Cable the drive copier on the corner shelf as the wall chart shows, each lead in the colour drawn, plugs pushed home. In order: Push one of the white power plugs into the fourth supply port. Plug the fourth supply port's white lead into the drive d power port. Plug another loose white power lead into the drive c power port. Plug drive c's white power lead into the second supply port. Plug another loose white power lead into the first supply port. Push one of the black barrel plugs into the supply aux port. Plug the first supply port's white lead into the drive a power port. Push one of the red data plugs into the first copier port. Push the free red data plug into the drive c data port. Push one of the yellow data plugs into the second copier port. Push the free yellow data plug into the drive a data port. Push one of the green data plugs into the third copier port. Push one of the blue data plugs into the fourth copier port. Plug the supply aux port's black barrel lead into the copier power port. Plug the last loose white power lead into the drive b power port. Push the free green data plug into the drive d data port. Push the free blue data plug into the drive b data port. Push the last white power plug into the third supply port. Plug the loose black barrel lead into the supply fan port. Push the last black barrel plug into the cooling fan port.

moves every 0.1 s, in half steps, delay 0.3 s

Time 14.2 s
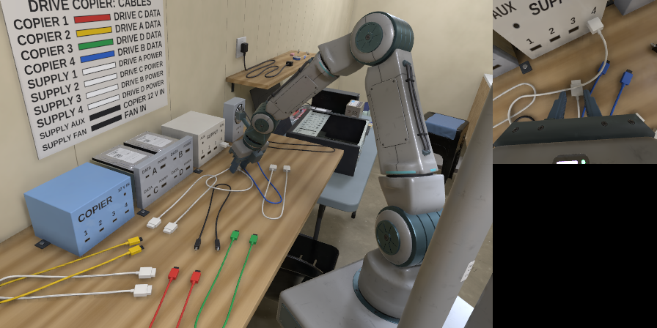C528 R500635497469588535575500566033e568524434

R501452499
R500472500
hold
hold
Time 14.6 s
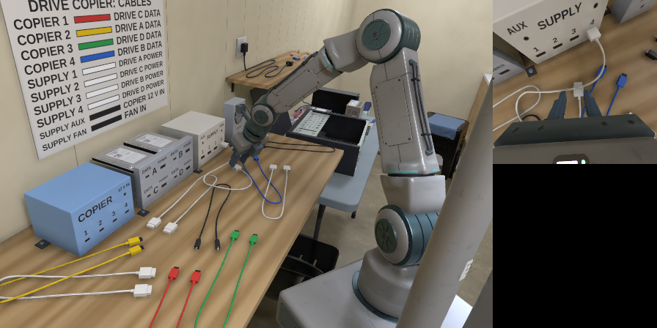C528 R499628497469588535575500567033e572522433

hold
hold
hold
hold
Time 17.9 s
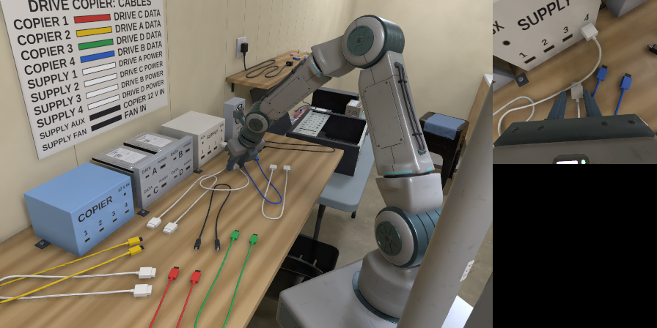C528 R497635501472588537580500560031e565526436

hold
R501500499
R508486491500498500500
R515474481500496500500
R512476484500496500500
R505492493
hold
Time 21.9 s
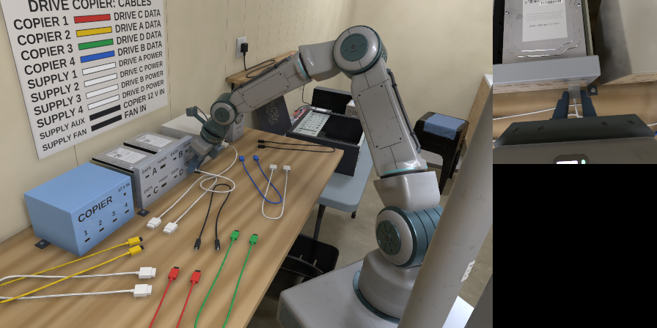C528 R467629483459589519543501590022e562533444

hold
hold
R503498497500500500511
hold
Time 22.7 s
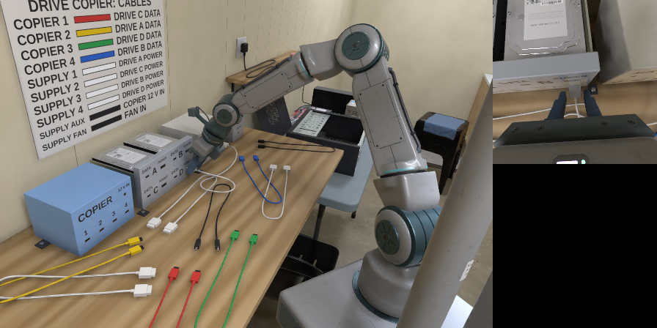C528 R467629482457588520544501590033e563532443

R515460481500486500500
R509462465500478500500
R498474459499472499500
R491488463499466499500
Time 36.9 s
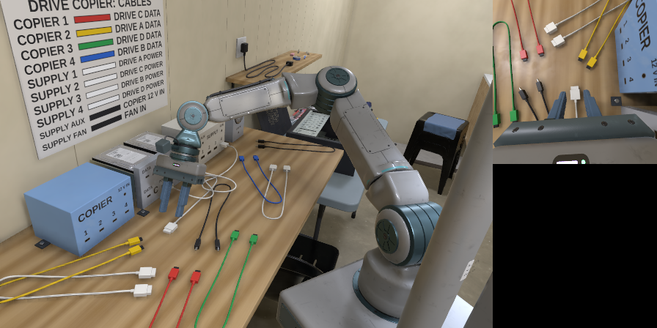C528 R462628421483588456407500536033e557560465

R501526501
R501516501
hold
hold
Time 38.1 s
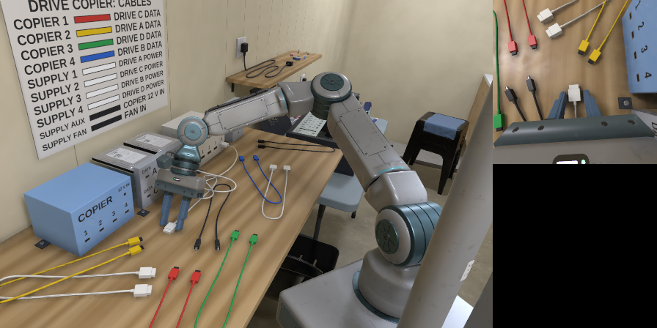C528 R462635421483588456407500537033e556563466

hold
R508494503501502499500
R518478505501506499500
R539466505500514500500
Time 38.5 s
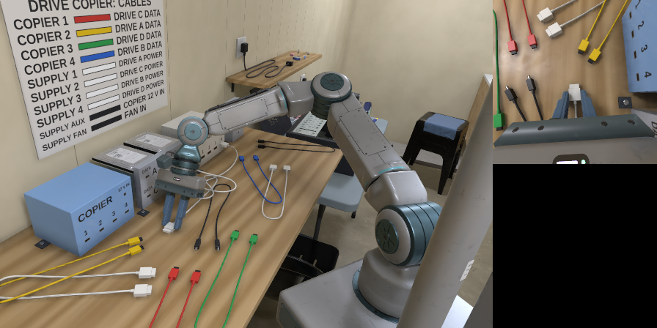C528 R462635421483588456407500537022e556562466

R568472507500524500500e584456498
R588478515499532501500
R599482527499536501500
R594484540499536499500
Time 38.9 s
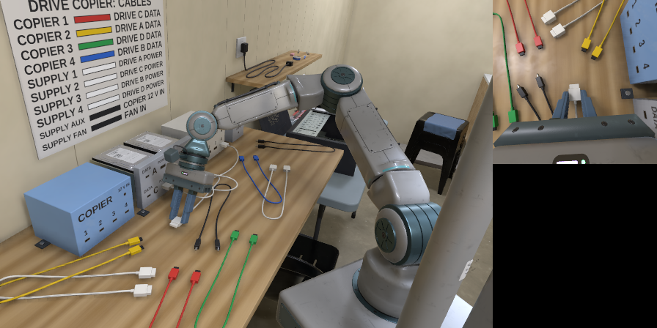C528 R470630422478589459411500546022e566555465

R579486550499536499500
R564490566499536499500
R556492581500538500500
R550492592500538500500
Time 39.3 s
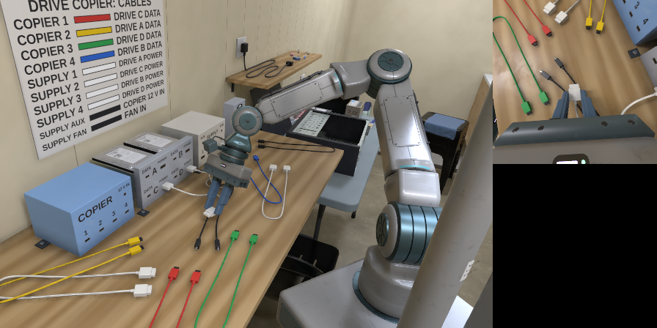C528 R488627429469588465425500566022e586546462

R543490600500538500500e558494481
R535486603500536500500e545496484
R525480604501536499500e528492483
R514472603501538499500
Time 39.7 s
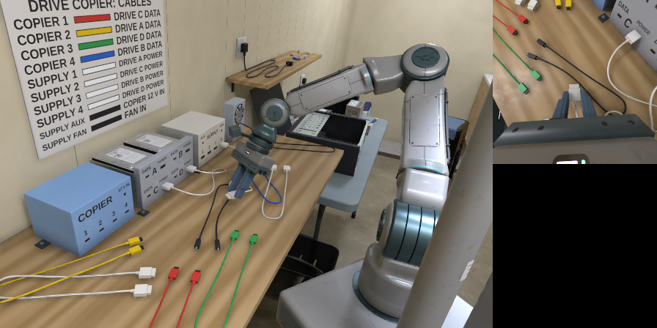C528 R500625447460588475447500585022e604541456

R501466603500538500500
R491458601500538500500
R482454601501538499500
R477456595501538499500
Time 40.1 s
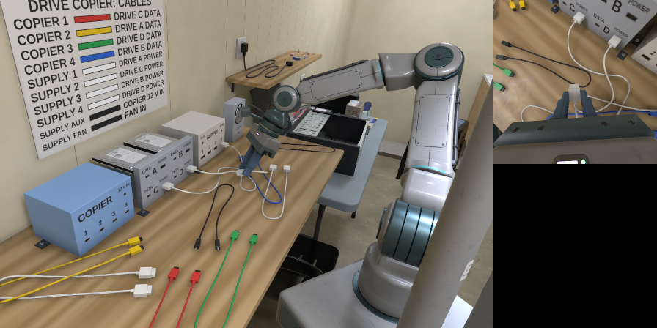C528 R504619473454588488476501597022e610540452

R475464589501538501500
R470488580501538501500
R462522566501538501500
R453556550503538500500e435508517
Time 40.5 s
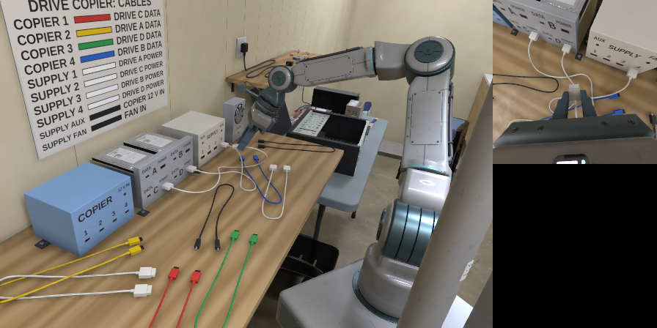C528 R500610494453588501504501600022e602537451

R450578537501536499500e427514520
R454578527500532500500
R466562519501524501500
R480540510503516500500
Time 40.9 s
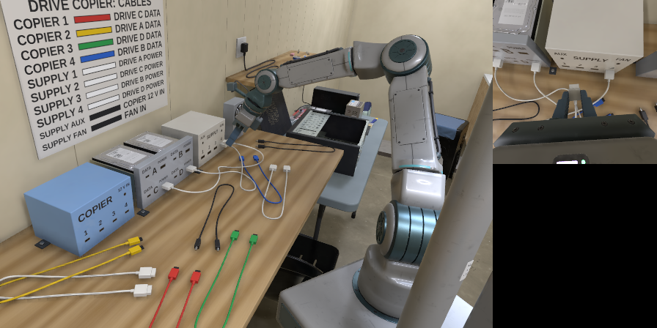C528 R492617505455588513529501596022e593537454

hold
R499506499
hold
hold
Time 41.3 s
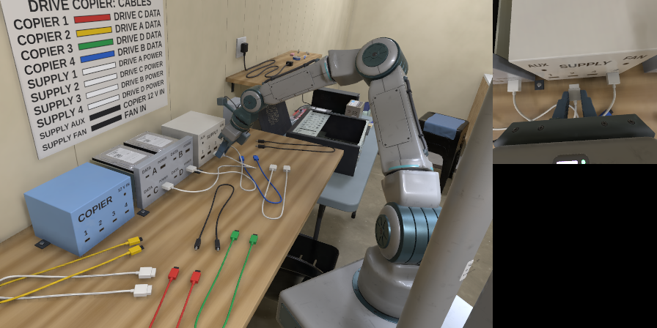C528 R485629509457588521543500590022e580540456

hold
hold
hold
hold
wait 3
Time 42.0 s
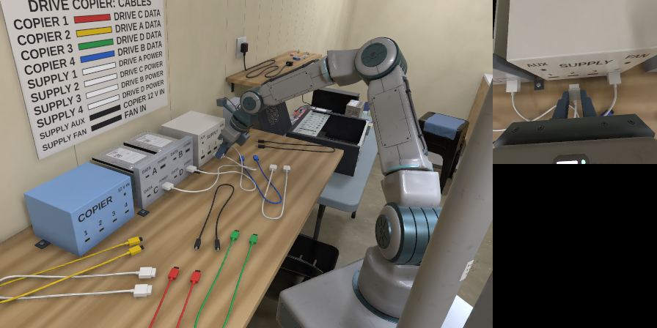C528 R485629508457588521543500590022e579540456

R493498504499500499500
R483498507497502497500
R481500509497502497500
R484502506
R488500508
R488498508
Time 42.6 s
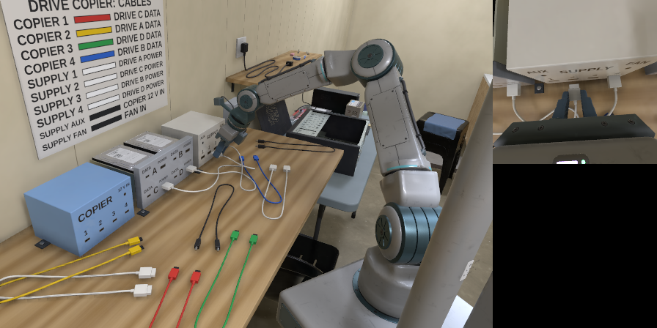C528 R483629509459589520544501590022e577541457

R487498506
R484500506
R481500509
R478500511
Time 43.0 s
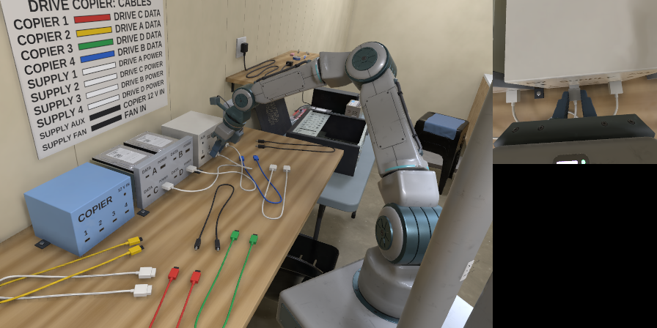C528 R481629510460590519544501590022e575542458

R478500511
hold
R496500501
R503500497503500503500
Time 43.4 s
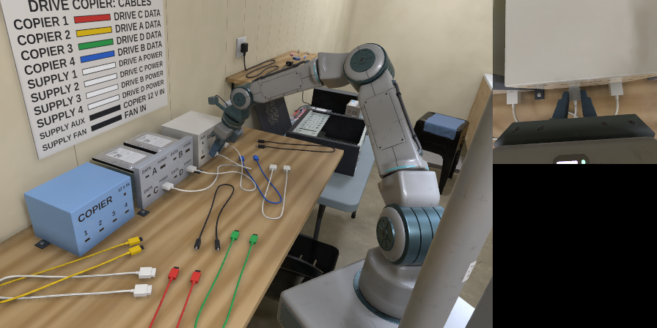C528 R480629511460590519544501590022e573544459

R506500498
hold
hold
R503498497499500499511
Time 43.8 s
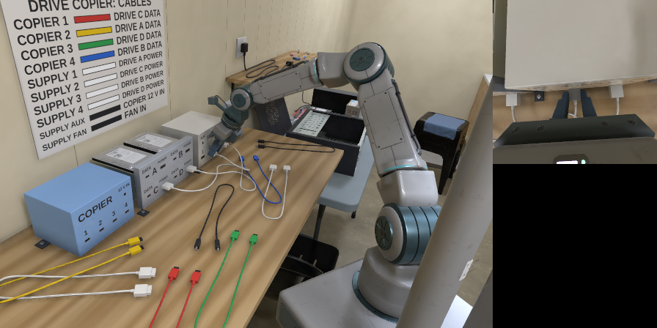C528 R479629511459589520544500590022e574543458

hold
R504498499
hold
R503490497500502500500
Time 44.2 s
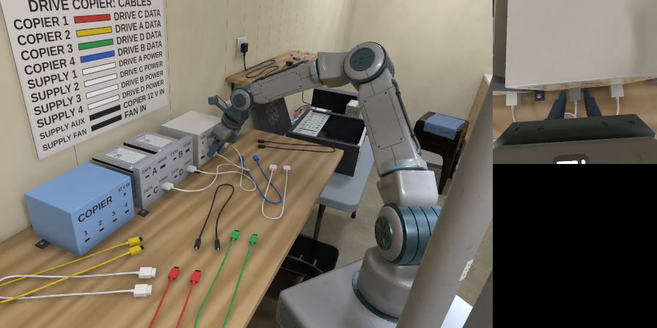C528 R480629511459589520544500590033e574543458

R510468494500506500500
R515446484500514500500
R513432472500526500500
R505442463500532500500
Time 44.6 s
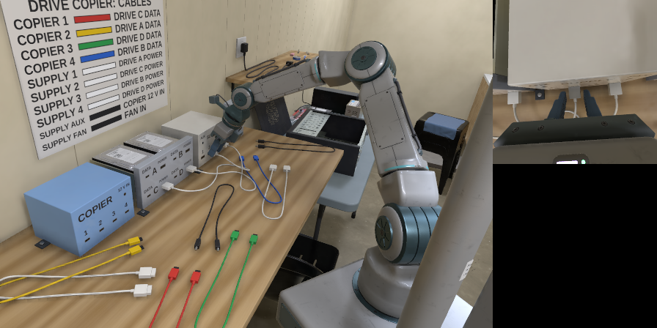C528 R480627510460589520545500589033e574542457

R497466460500532500500
R493486458500534500500
R489494451500536500500
R485496438501536499500
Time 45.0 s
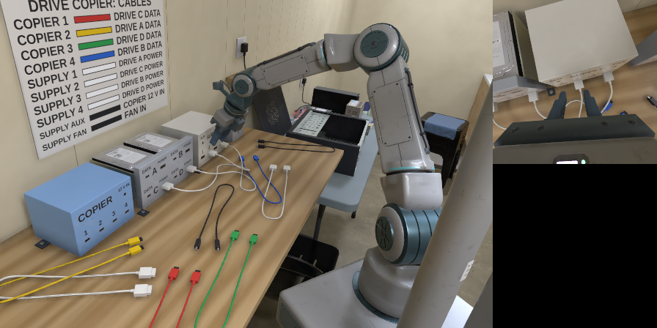C528 R483615504464589528561500579033e574531446

R483498427501538499500e463474440
R482500422501538501500
R482500422501538501500
R481500421500538500500
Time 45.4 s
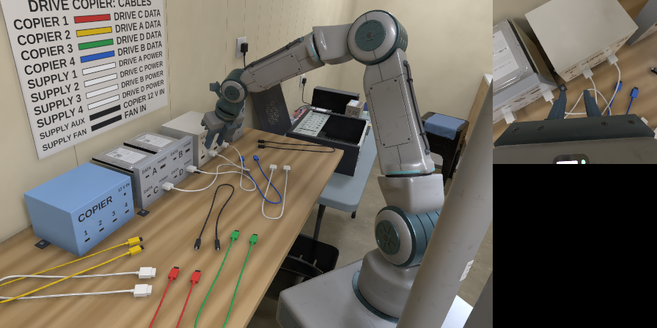C528 R479614490474589537582500557033e564522430

R481500421500540500500
R481500421500540500500
R482500420500538500500
R482500420500538500500
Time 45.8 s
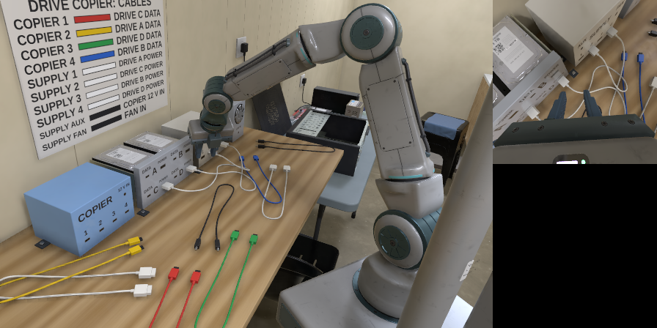C528 R475614473485589544595501531033e556520419

R482500420500538500500
R481500418500538500500
R481500418500540500500
R481500418500540500500
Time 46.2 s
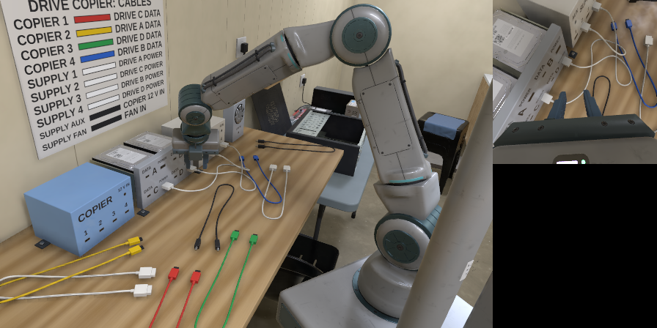C528 R472614457496589546600501506033e551520414

R481500418500538500500
R481500418500538500500
R481500418500538500500
R481500418499538499500e456526486
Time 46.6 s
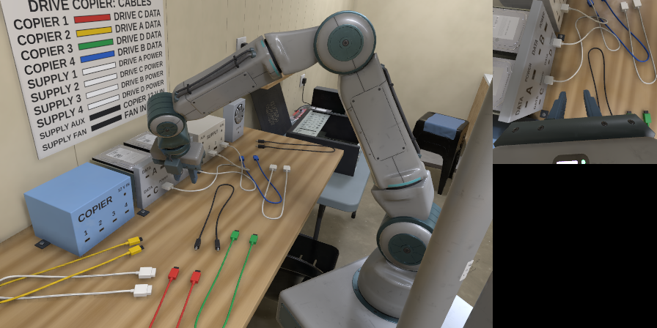C528 R468614437512589545596501473033e540524408

R481500418499538499500
R481502418500538500500
R481500415500538500500
R481500415500538500500
